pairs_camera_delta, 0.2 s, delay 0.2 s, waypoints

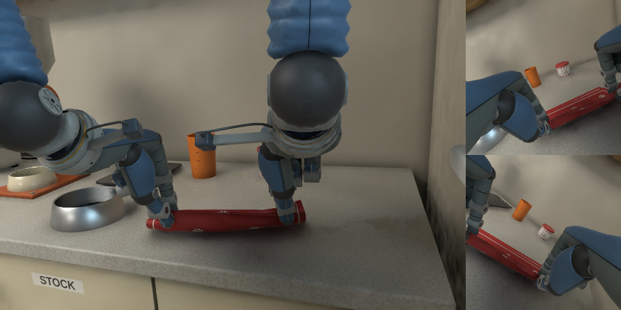R 94 91 659, 12 84 52, 6 -53 85, 0, tips 27 63 199, 31 86 201, 11 72 101, -19 69 90. L -122 101 680, 32 82 48, -6 53 -85, 0, tips 26 -61 199, 31 -85 201, 11 -72 103, -18 -68 92. Camera 1189, -6 -97 -24

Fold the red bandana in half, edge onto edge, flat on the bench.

R: position x=+0 y=+20 z=-11 rotation rx=-0.2 ry=-0.1 rz=+0.1 grip=+1 thumb thumb_x=+1 thumb_y=+15 thumb_z=-5 index index_x=+2 index_y=-16 index_z=-5 middle middle_x=+0 middle_y=-1 middle_z=+0 ring ring_x=+0 ring_y=-1 ring_z=+1 | L: position x=+0 y=+20 z=-12 rotation rx=-0.1 ry=-0.2 rz=-0.3 thumb thumb_x=+1 thumb_y=-10 thumb_z=-3 index index_x=+1 index_y=+9 index_z=-3 middle middle_x=+0 middle_y=+1 middle_z=+1 ring ring_x=+0 ring_y=+1 ring_z=+1
